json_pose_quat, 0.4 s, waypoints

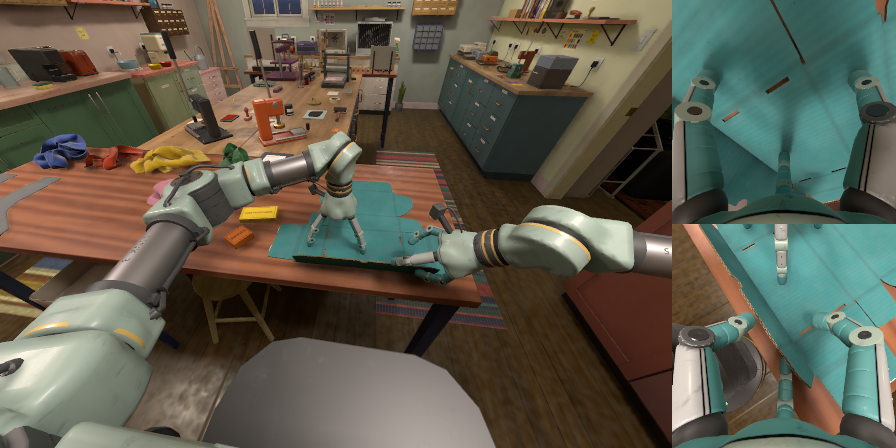R 436 -109 72, 36 58 -73, 54 -77 -35, 68, tips 0 -44 147, 38 22 147, -32 22 146. L 542 66 15, 0 0 -100, 100 -4 0, 142, tips 0 82 146, 71 -41 147, -71 -41 147. Base. Camera 107 10 465, 73 11 -68, 14 -99 0
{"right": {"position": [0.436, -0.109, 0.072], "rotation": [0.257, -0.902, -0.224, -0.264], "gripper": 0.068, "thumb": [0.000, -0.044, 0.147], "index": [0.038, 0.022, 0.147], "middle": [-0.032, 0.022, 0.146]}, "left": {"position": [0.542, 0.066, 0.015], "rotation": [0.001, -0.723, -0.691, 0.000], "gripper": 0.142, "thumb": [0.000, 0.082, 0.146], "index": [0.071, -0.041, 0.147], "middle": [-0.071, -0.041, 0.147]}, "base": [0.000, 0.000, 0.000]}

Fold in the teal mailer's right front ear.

{"right": {"position": [0.463, -0.126, 0.081], "rotation": [0.311, -0.861, -0.306, -0.261], "gripper": 0.072, "thumb": [0.000, -0.043, 0.146], "middle": [-0.038, 0.024, 0.147]}, "left": {"position": [0.540, 0.066, 0.007], "rotation": [0.002, -0.726, -0.687, 0.000], "gripper": 0.133, "thumb": [0.000, 0.079, 0.148], "index": [0.069, -0.038, 0.148], "middle": [-0.065, -0.042, 0.148]}}
